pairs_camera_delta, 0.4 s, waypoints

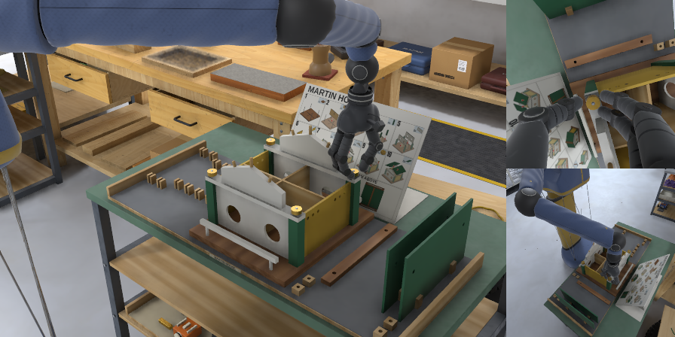R 260 -4 1579, 2 88 47, -89 24 -40, 27, tips 0 -25 176, 15 25 178, -15 24 178. Base. Camera 968, -3 -87 -49

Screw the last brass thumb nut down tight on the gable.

position x=-3 y=+0 z=+4 rotation rx=-0.7 ry=-36.3 rz=-20.2 grip=-1 thumb thumb_x=+0 thumb_y=+0 thumb_z=+0 index index_x=+0 index_y=-1 index_z=+0 middle middle_x=+0 middle_y=+0 middle_z=+0 | base forward=+0 left=+0 turn_left=+0.0
